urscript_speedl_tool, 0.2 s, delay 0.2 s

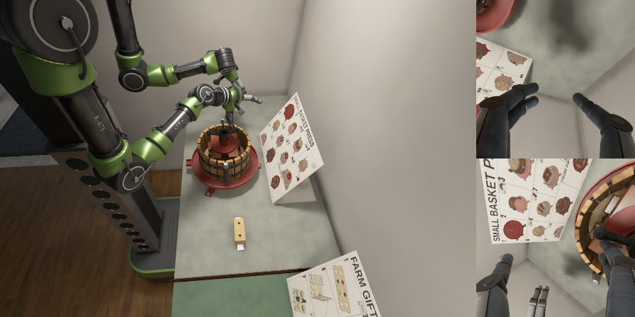R 35 664 770, 45 85 28, -73 53 -44, 126, tips 0 -75 145, 12 74 146, -12 75 146. L 12 709 998, 39 91 17, -41 1 91, 52, tips 0 35 146, 12 -34 147, -12 -34 146. Base. Camera 950, 1 78 63, 100 -1 0

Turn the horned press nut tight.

speedl(in_tool([0.033, 0.148, -0.090, 0.00, 0.00, 0.00]), a=5) # right
rq_move(0) # right
set_thumb([0.000, 0.000, 0.000]) # right
set_index([0.000, 0.000, 0.000]) # right
set_middle([0.000, 0.000, 0.000]) # right
speedl(in_tool([0.001, -0.001, -0.002, 0.00, 0.00, 0.00]), a=5) # left
rq_move(151) # left
set_thumb([0.000, 0.000, 0.000]) # left
set_index([0.000, 0.000, 0.000]) # left
set_middle([0.000, 0.000, 0.000]) # left
set_base([0.000, 0.000, 0.00])
